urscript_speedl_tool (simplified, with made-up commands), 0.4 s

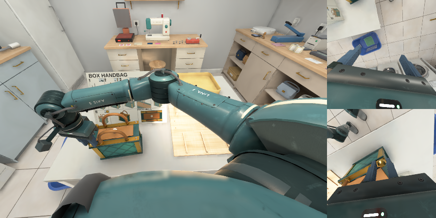R -289 426 227, 1 100 0, -99 1 14, 27. L -547 150 125, 0 100 0, -39 0 -92, 110. Base. Head -29 46. Camera 576, 0 72 70, 100 0 0

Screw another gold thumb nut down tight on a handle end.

right: speedl(in_tool([0.000, 0.000, 0.000, 0.00, 0.00, -2.22]), a=5)
right: rq_move(192)
left: speedl(in_tool([0.000, 0.000, 0.000, 0.00, 0.00, 0.00]), a=5)
left: rq_move(0)
set_base([0.000, 0.000, 0.000])
set_head([0.00, 0.00])
